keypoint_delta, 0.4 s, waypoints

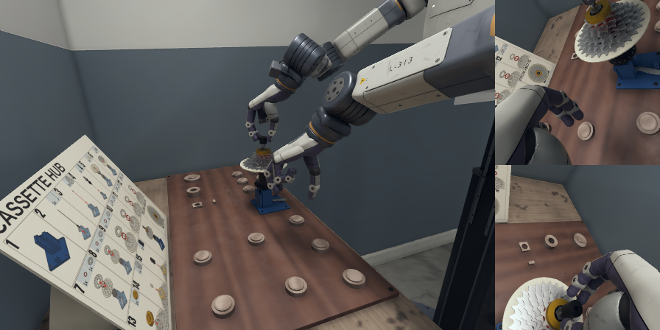R 34 166 678, -1 100 1, -82 -1 57, 24, tips 14 27 125, 23 66 125, 6 65 125, -10 41 59, -22 40 54. L 90 247 508, 0 100 0, 85 0 -53, 61, tips 15 -8 124, 24 -85 125, 6 -85 125, -10 -40 66, -21 -39 60. Base. Camera 1210, -2 34 94, 100 5 0

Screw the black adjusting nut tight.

R501499503509501535488501461t501500500i500500500m500502500r500500503l500500504 L500500501504499497497499502t500501500i500500500m500500500r500500499l500500500 B500500500
